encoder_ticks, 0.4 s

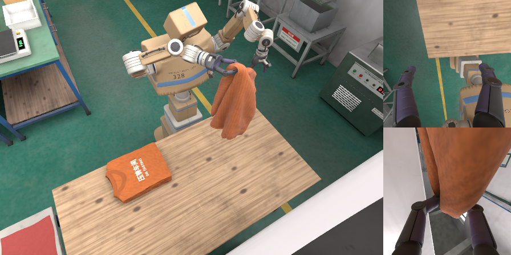R joints 139 16 -91 88 -40 -28 49, 531 14 1529, 86 50 9, -50 87 0, 3, tips 0 -6 145, 0 14 148. L joints 159 13 -146 82 -80 67 -141, 375 288 1262, 0 0 -100, 0 -100 0, 126, tips 0 75 146, 0 -74 147. Torso joints 541. Base. Camera 1070 -492 2178, -49 26 -83, 46 89 1
3629,2228,1007,3053,1594,1735,2609,3,0,-6,145,0,14,148,3857,2196,386,2981,1133,2814,448,126,0,75,146,0,-74,147,541,0,0,2048

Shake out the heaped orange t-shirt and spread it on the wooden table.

3669,2185,1041,2903,1565,1836,2561,0,0,26,123,0,-36,110,3857,2198,388,2984,1133,2812,450,126,0,75,146,0,-74,147,542,0,0,2048
